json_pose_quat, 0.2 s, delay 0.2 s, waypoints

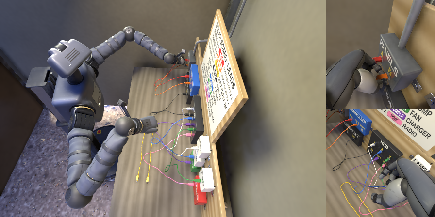R 386 -286 362, -7 25 -97, 96 26 0, 24, tips 15 20 125, 15 74 125, 7 43 74, -10 40 66, -21 39 60. L 743 289 203, 64 -12 -76, -18 -98 1, 1, tips 15 -36 124, 16 -58 125, 7 -45 63, -10 -43 56, -22 -42 51. Base. Camera 364 -692 1116, 13 55 -83, 99 -16 5
{"right": {"position": [0.386, -0.286, 0.362], "rotation": [0.102, -0.602, -0.788, -0.079], "gripper": 0.024, "thumb": [0.015, 0.020, 0.125], "index": [0.015, 0.074, 0.125], "middle": [0.007, 0.043, 0.074], "ring": [-0.010, 0.040, 0.066], "little": [-0.021, 0.039, 0.060]}, "left": {"position": [0.743, 0.289, 0.203], "rotation": [0.035, 0.933, -0.085, 0.348], "gripper": 0.001, "thumb": [0.015, -0.036, 0.124], "index": [0.016, -0.058, 0.125], "middle": [0.007, -0.045, 0.063], "ring": [-0.010, -0.043, 0.056], "little": [-0.022, -0.042, 0.051]}, "base": [0.000, 0.000, 0.000]}

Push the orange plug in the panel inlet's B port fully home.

{"right": {"position": [0.387, -0.287, 0.362], "rotation": [0.105, -0.602, -0.787, -0.080], "index": [0.015, 0.073, 0.125], "middle": [0.007, 0.043, 0.075]}, "left": {"position": [0.747, 0.284, 0.202], "rotation": [0.031, 0.934, -0.069, 0.350], "gripper": 0.000, "thumb": [0.020, -0.068, 0.108], "index": [0.023, -0.027, 0.108], "ring": [-0.010, -0.041, 0.057], "little": [-0.021, -0.041, 0.052]}}
